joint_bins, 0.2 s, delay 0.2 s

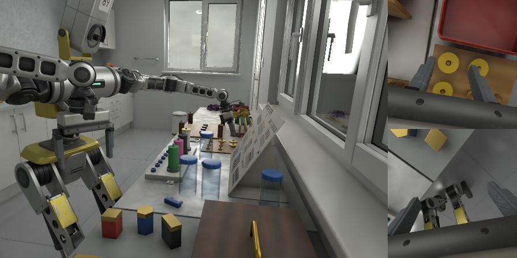R joints 129 58 -125 123 -74 79 -106, 361 -239 181, 0 0 -100, -30 -95 0, 110. L joints 46 83 -54 66 89 -61 1, 426 646 70, 32 11 -94, 33 -94 1, 55. Torso joints 326. Base. Camera 895 -660 420, -46 85 -24, 87 49 3

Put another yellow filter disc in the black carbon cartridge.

128 128 128 128 128 128 128 255 128 128 128 128 128 128 128 126 128 128 128 128
